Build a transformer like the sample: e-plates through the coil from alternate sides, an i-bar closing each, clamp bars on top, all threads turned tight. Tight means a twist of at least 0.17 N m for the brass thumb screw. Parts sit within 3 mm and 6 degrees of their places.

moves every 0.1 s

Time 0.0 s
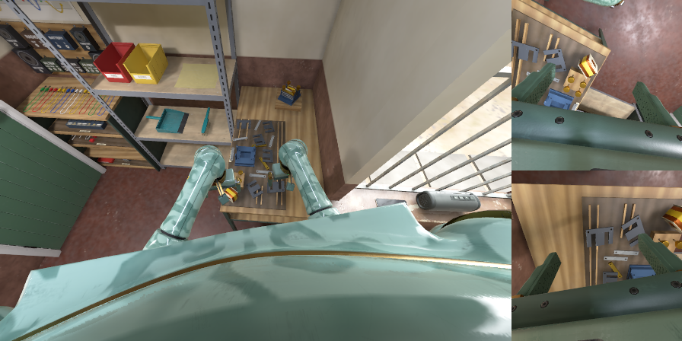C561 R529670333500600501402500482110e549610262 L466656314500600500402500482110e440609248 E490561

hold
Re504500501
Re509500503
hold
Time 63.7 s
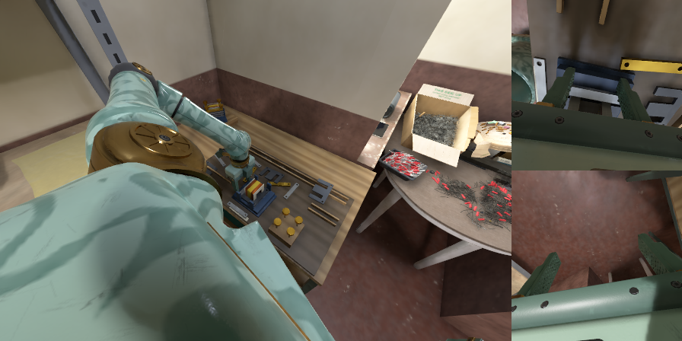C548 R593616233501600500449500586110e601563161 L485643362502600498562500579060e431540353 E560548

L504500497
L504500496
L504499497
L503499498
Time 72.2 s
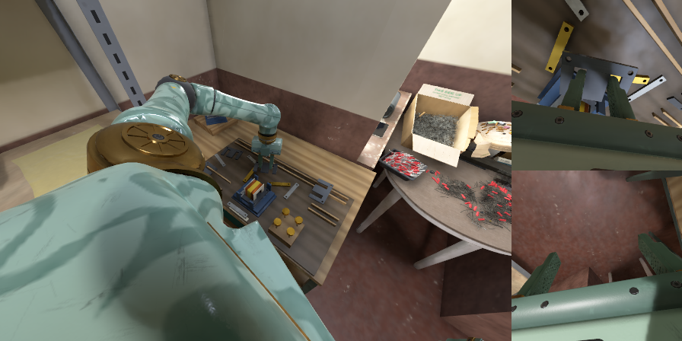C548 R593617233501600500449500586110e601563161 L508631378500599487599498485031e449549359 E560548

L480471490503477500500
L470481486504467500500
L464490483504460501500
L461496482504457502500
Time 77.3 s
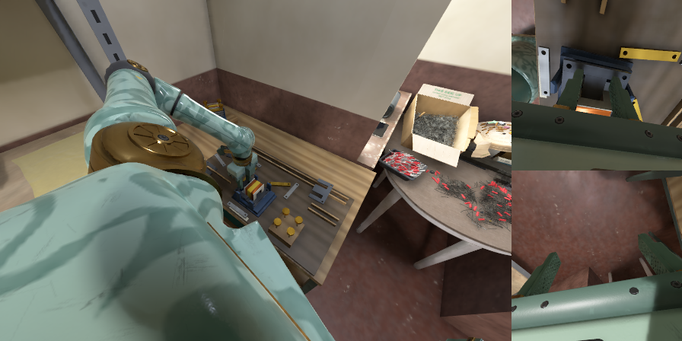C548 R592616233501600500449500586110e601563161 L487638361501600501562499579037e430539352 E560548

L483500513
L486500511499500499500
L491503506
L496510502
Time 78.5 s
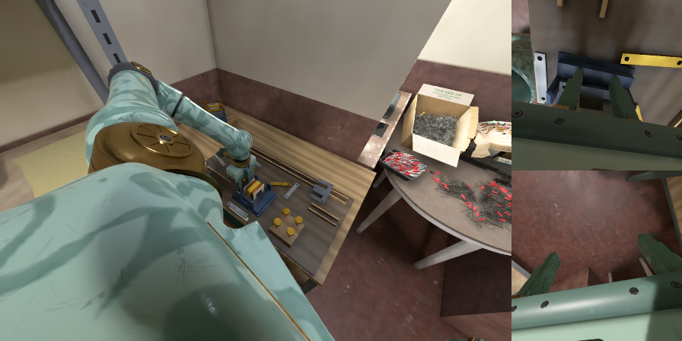C548 R593616233501600500449500586110e601563161 L486641361502600499562499579037e430540353 E560548

L503500497
hold
hold
hold
L498494501
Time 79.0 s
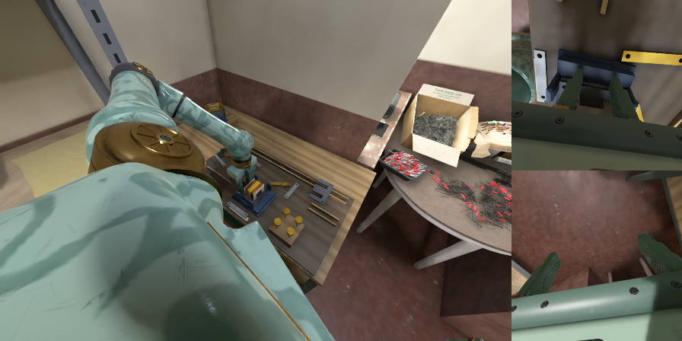C548 R593616233501600500449500586110e601563161 L487642361502600499562499579037e431541353 E560548

L498487502
L503478502
L511470501500500501540
L525467499500500501540
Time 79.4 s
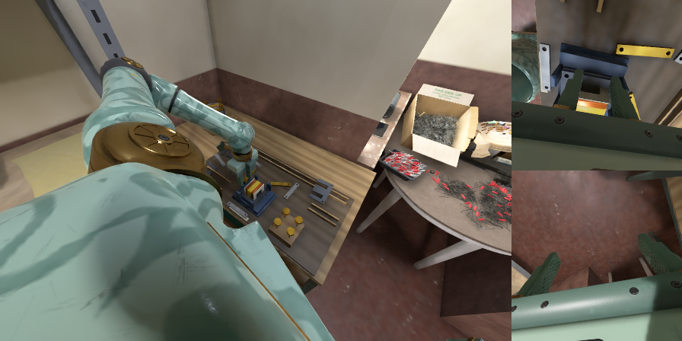C548 R593616233501600500449500586110e601563161 L488634361502600499562499579037e429538352 E560548

L539469497501500501540
L551481496501501502532
L559496495501501502500e550522520
L562515495501501501500e560526517
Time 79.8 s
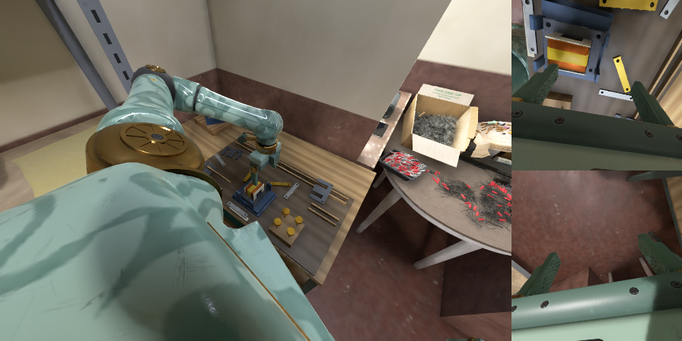C548 R593616233501600500449500586110e601563161 L510624360500600500563500578102e443544358 E560548

L560527496502501501500
L553534494501501501500
L545533495501501501500
L531526497
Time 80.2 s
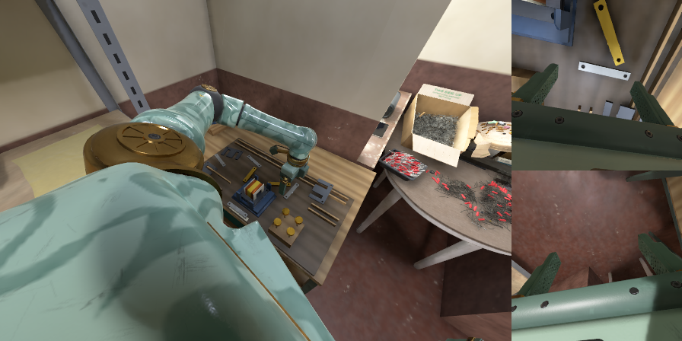C548 R592617233501600500449500586110e601563161 L533638358497600501564501577102e468557360 E560548

L518517498
L507508499501500499500
hold
hold
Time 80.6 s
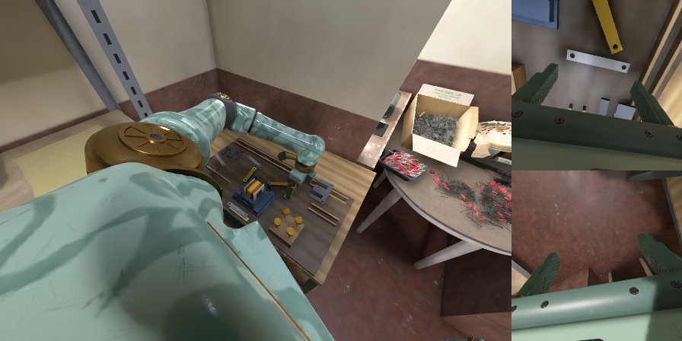C548 R593616233501600500449500586110e601563161 L538642358497600502564500577102e474560359 E560548

hold
hold
L500504500
L499508500
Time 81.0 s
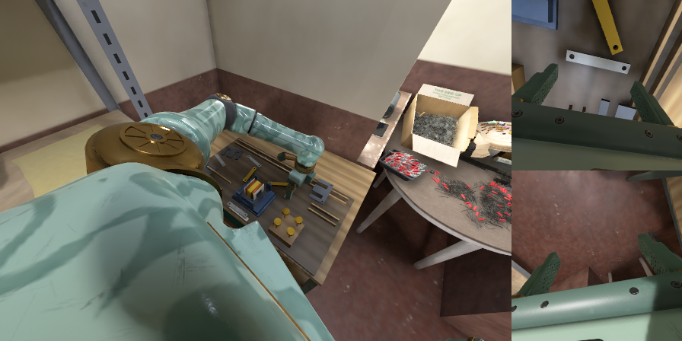C548 R593617233501600500449500586110e601563161 L538643358497600502564500577102e474560359 E560548

L499512500
L499514500500501500500
L499513500
L499509500500500500500
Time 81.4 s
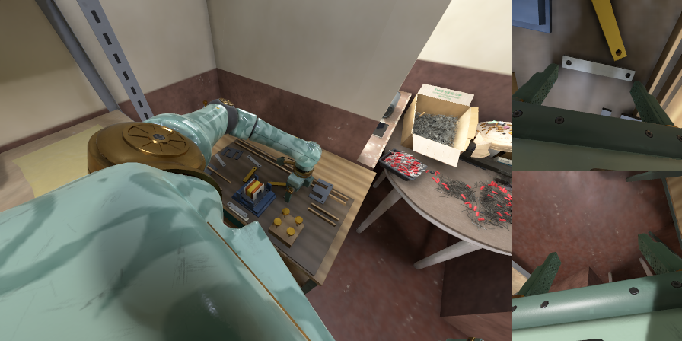C548 R593617233501600500449500586110e601563161 L538649358497600502564500576102e475563358 E560548

hold
hold
L500500500500500500460
L500500500500500500460
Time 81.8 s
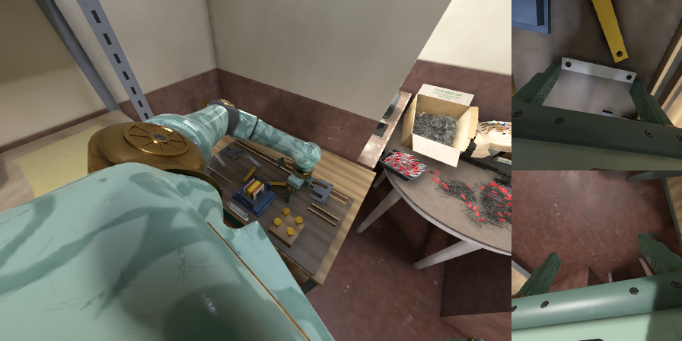C548 R593617233501600500449500586110e601563161 L538650358497600502564500576095e475563358 E560548

L500500500500500500460
L500499500500500500490
L500499500500500500490
L500495500500500500490
L499488499
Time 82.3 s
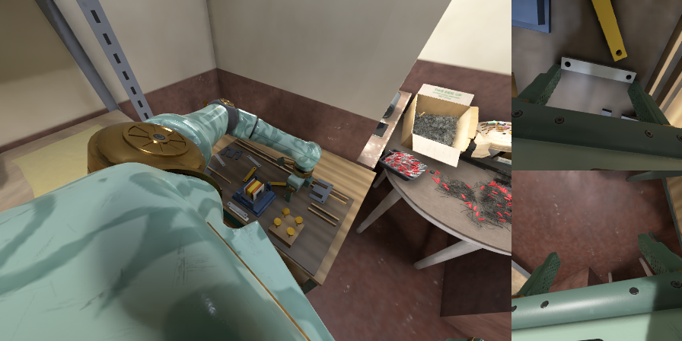C548 R592617233501600500449500586110e601563161 L538648358497600502564500576095e475563358 E560548

L495479497
L489473494500499500500
L479470489
L470471483500499500500
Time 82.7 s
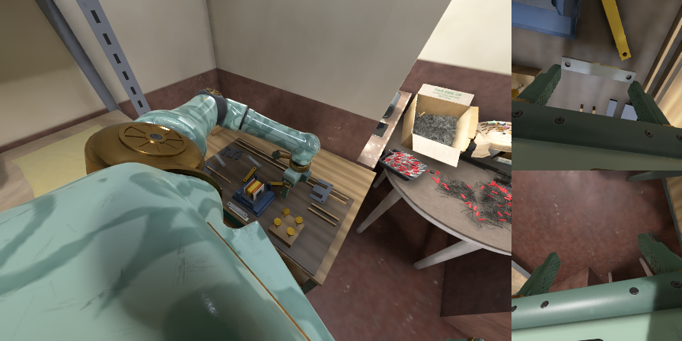C548 R592617233501600500449500586110e601563161 L533638355497600503564500577095e468557360 E560548

L463481480
L460494478499499501500
L462506479
L466513481499499500500
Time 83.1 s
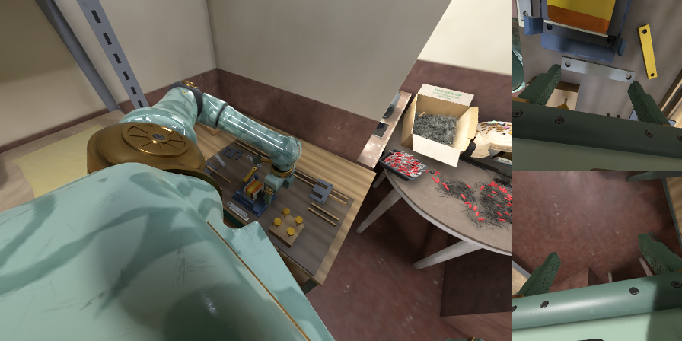C548 R593617233501600500449500586110e601563161 L515636345497600503563500578095e454552360 E560548

L475514485
L485510491
L493504496
hold
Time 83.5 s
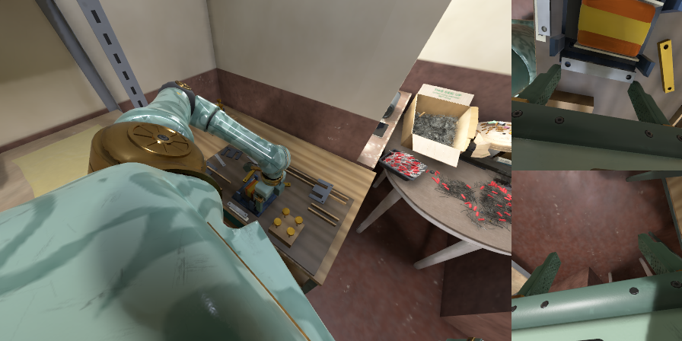C548 R593617233501600500449500586110e601563161 L509639342497600502562500578095e449552359 E560548

L499500499
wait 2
L499500501
L497501502501500500500
L495501503
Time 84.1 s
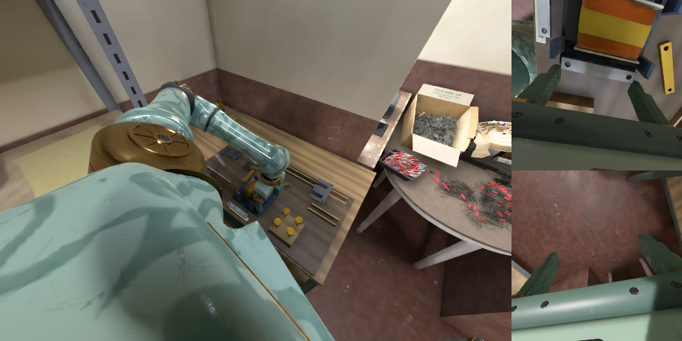C548 R593617233501600500449500586110e601563161 L509640342497600503562500578095e448552359 E560548

L495501504
L495500504
L495500504
L497501502
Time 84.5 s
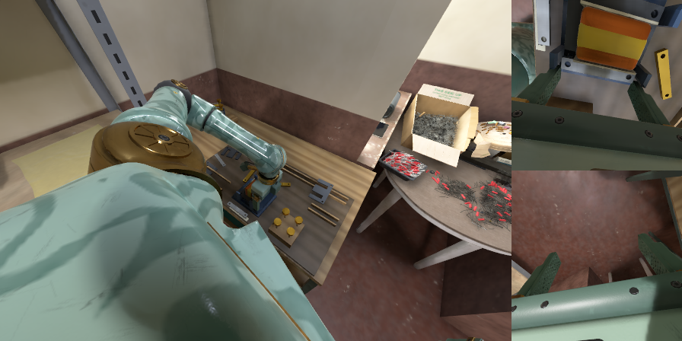C548 R593617233501600500449500586110e601563161 L507640344497600503562499578095e446551358 E560548

L499502500
hold
L499500500500500500510
L499500500500500500508
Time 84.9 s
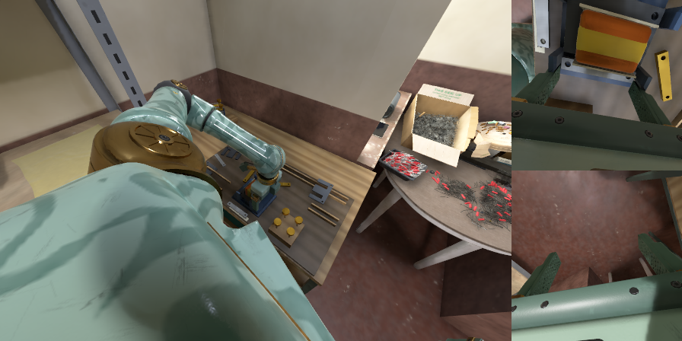C548 R593617233501600500449500586110e601563161 L506641344497600503562499578105e446551358 E560548

L500500499
L503501497
L505502495
L504502497
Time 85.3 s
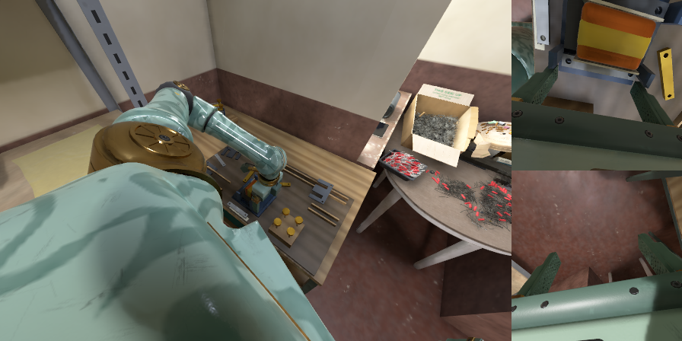C548 R593617233501600500449500586110e601563161 L508641343497600503562499578103e448552358 E560548

L501500499500499500500
hold
hold
L500500500500500500460
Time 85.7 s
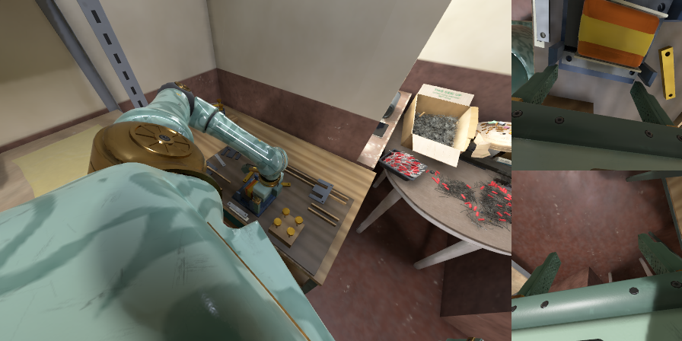C548 R593617233501600500449500586110e601563161 L508641343497600503562499579103e448553358 E560548

L500500500500500500460
L500500500500500500466
hold
hold
L499499500
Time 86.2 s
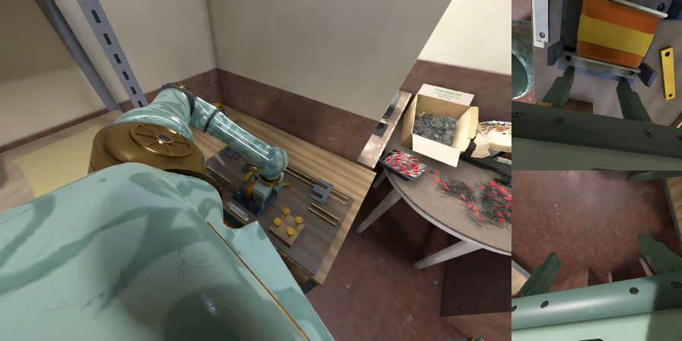C548 R593617233501600500449500586110e601563161 L508642343497600503561499579060e448553358 E560548

L498499501
L496500503
L495500503
L496500503
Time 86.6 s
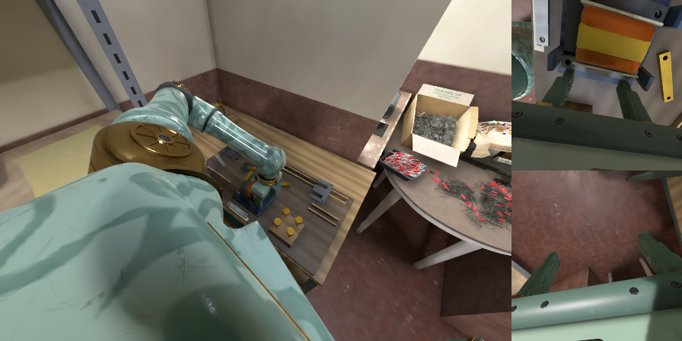C548 R593617233501600500449500586110e601563161 L506642344497600503561499579060e447552358 E560548

L497500502
hold
hold
L508493500
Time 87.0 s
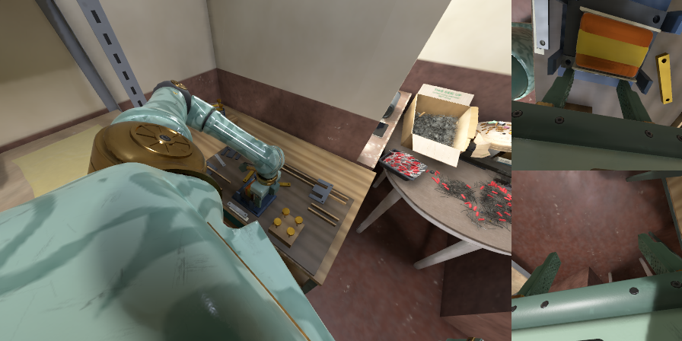C548 R593617233501600500449500586110e601563161 L506642345497600503562499579060e446552358 E560548

L518487501501500499500
L533486504503499497500e520502505
L546487507504499496477
L557492510505499495500
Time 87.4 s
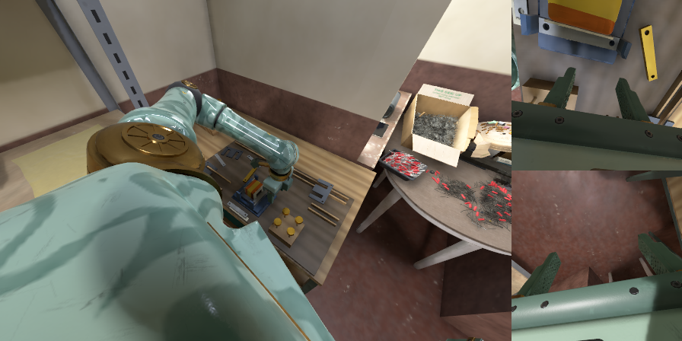C548 R593616233501600500449500586110e601563161 L520636346501600506561494579042e455553360 E560548

L563497513505499494500
L565499514506498493500
L564500514506498493500
L558503512506499494500
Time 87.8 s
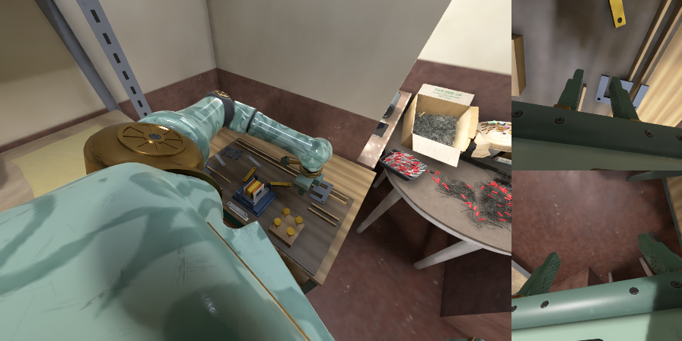C548 R592616233501600500449500586110e601563161 L547635353509599514558483580037e475559359 E560548

L549506510505499495500
L533508507504499496500
L520507504503500497500
L509504502
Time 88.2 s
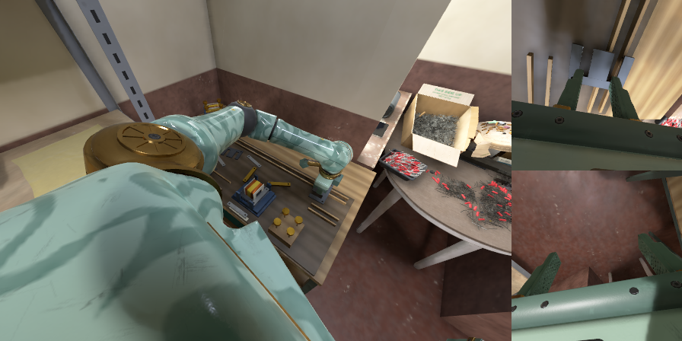C548 R592616233501600500449500586110e601563161 L563639356514597520556476579037e488563355 E560548

hold
hold
hold
hold
L500504501500500499500
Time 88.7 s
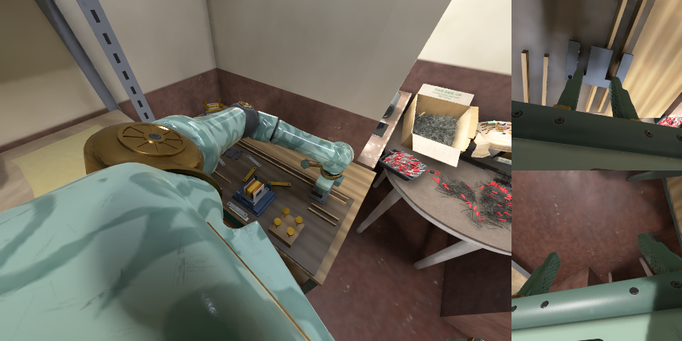C548 R592616233501600500449500586110e601563161 L564639356515597520556475579037e488564355 E560548

L500508502
L501512503500500499500
L502514504e504504497
L502512502
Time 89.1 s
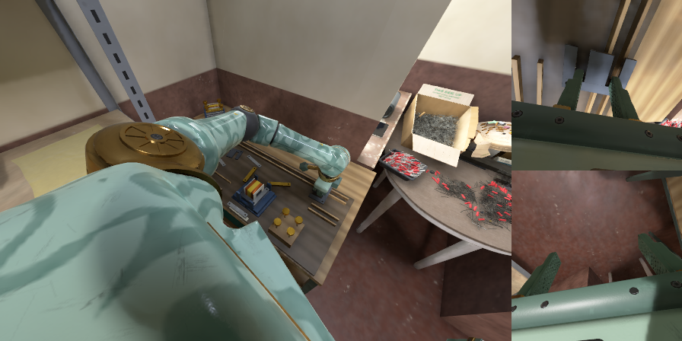C548 R593616233501600500449500586110e601563161 L565644357516597520555474579037e489566354 E560548

L501508501
L500505501
L500501501500500499463
hold
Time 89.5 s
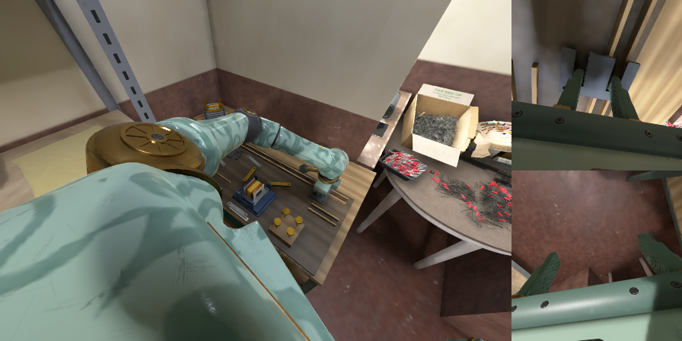C548 R592616233501600500449500586110e601563161 L565647358516597520555474579035e490567353 E560548

hold
hold
L498498499
L493493497499500501500
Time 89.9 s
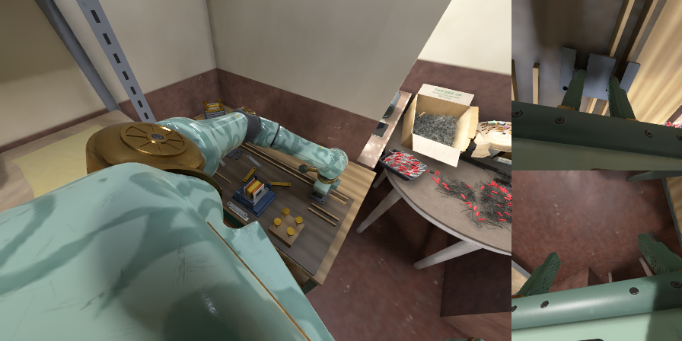C548 R592616233501600500449500586110e601563161 L565647358517597520555474579031e489567354 E560548

L486486495
L473474491497500502500
L460463488495501504500
L448459484494502505500
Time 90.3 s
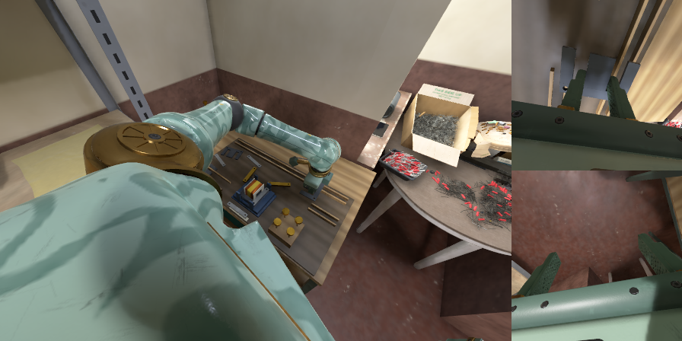C548 R592616233501600500449500586110e601563161 L551634353513598515557480580031e479560358 E560548

L441462481493502506500
L438471479493502506500
L439482479493501507500
L445498481494501506500
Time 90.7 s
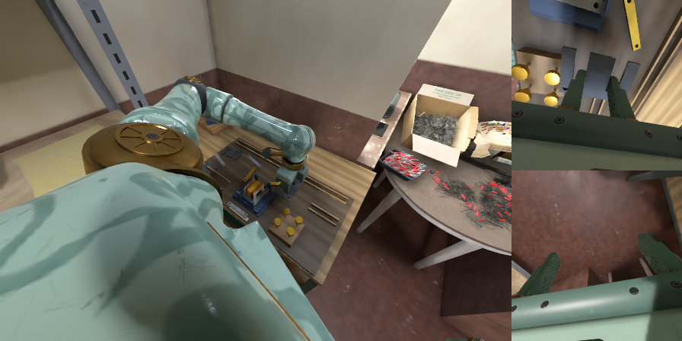C548 R593616233501600500449500586110e601563161 L527624345506600506560491580031e457551361 E560548

L454511484495502505500
L468523489496501504500
L480529493497501503500
L490525496
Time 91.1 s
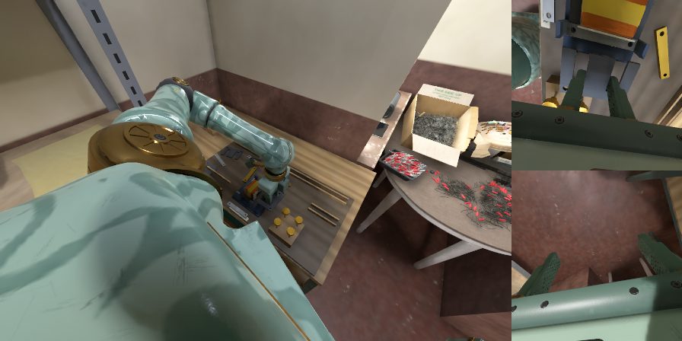C548 R593616233501600500449500586110e601563161 L512634340500600500562500578031e449550359 E560548

L497518498
L499509499
hold
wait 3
L500499500
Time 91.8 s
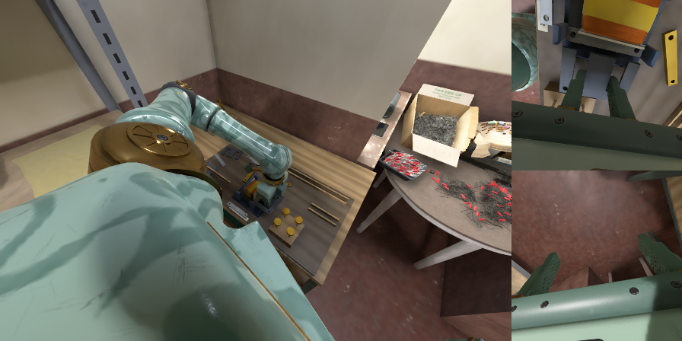C548 R593616233501600500449500586110e601563161 L512638340500600500562500578031e449552359 E560548

L499499501
L499500502
L497500503
L496500503
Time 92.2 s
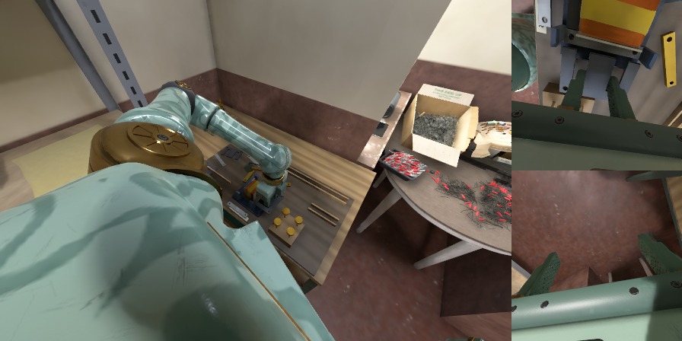C548 R593616233501600500449500586110e601563161 L511638341500600500562500579031e449552359 E560548

L495499503
L495500503
L495500503
L495500503
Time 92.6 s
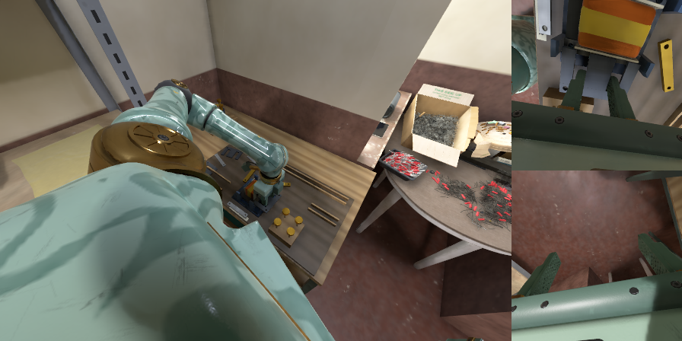C548 R593616233501600500449500586110e601563161 L509639342500600500562500579031e447551358 E560548

L496500503
L496501504
L495500504
L495499503
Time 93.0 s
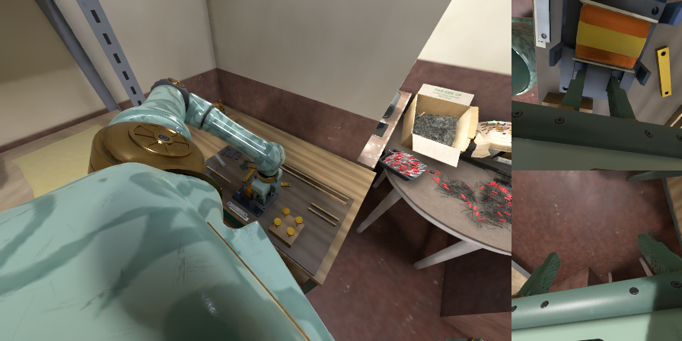C548 R592616233501600500449500586110e601563161 L507639344500600500562500579031e445550358 E560548

L496499503
L496499503
L495499503
L495499503
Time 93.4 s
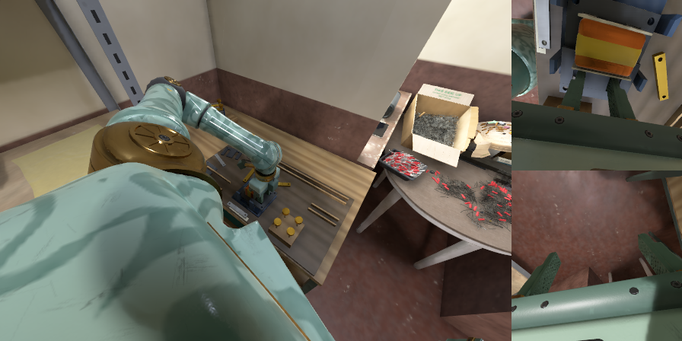C548 R593616233501600500449500586110e601563161 L505639345500600500562500579031e443549358 E560548

L495499503
L496499503
L496499503
L497499502
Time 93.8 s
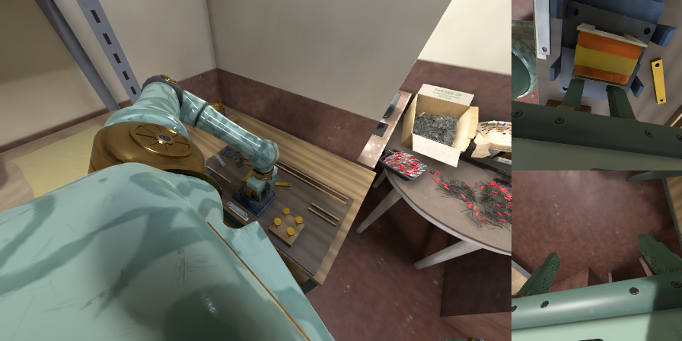C548 R593616233501600500449500586110e601563161 L503639347500600500562500579031e442548357 E560548

hold
hold
hold
L500500500501500500510
L500500500501500499506
